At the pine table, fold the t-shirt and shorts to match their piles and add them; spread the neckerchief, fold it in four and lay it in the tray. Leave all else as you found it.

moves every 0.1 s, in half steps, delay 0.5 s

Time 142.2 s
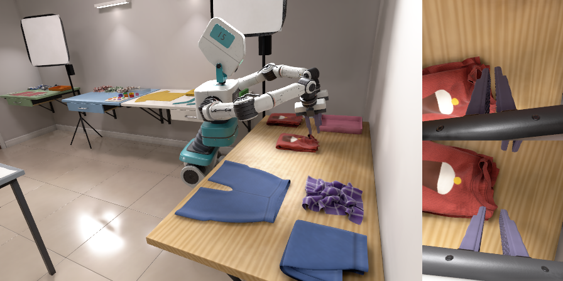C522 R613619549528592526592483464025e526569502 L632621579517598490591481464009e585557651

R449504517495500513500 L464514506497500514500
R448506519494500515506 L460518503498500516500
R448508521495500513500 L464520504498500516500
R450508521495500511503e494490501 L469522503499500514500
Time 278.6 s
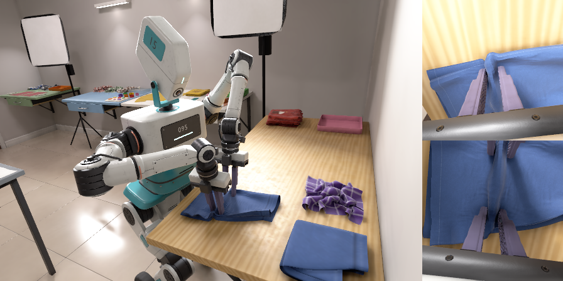C522 R493643439510598518589499454021e418575394 L505643464492598484589500455021e527527528

R500510500500500502500
R500510498500500502492 L502506500502500500492
R500510498500500502492 L502508500502500500492
R499510498500500502494 L500508500500500500494
R499510498500500500494 L502506500500500500494
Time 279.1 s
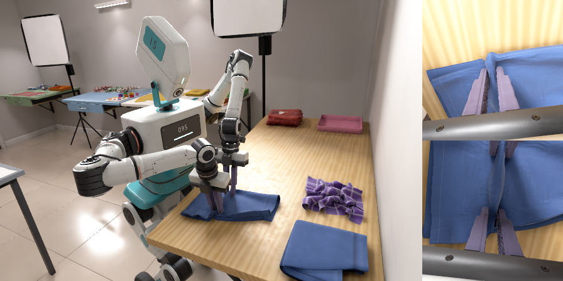C522 R493643439510598519589499454016e418575394 L505643464492598484589499455015e527527528

R500510498502500500495 L502506500500500500495
L502508499
hold
hold
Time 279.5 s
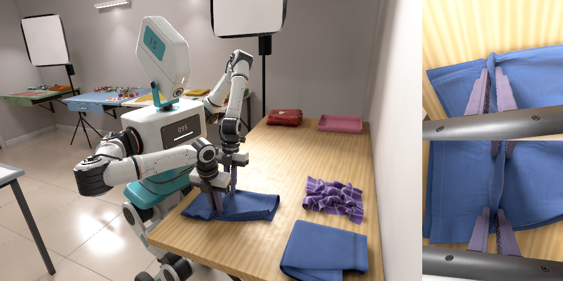C522 R493643439510598518589500454011e419575394 L505643464493598484589500455011e527527528

hold
hold
hold
hold
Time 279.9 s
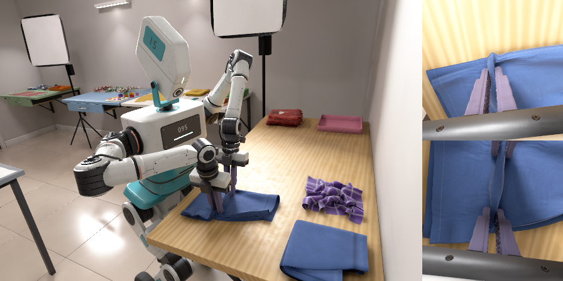C522 R493643439510598519589500454011e419575394 L506643464493598484589499455011e527527528

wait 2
R500494498 L502490500
R500476498500500500500 L502472500
R500454498498500500500 L502450500500502500500
R500436498499500498500 L500434498500502498500
R500428498499500496500 L502428500499500498500
R501428496497500495500 L502428499499500496500
R503430497497500495500 L503430497499500496500
